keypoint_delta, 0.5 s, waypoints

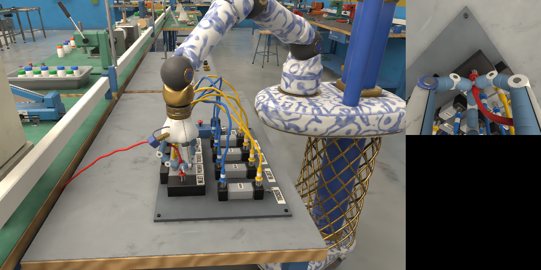R -58 420 648, 0 100 0, -39 0 92, 8, tips 0 -11 130, 13 4 132, -11 4 132. Base. Camera 1309, 0 45 89, 100 1 0

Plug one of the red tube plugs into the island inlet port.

R503502499497501508503501493t500506497i484494490m515494490
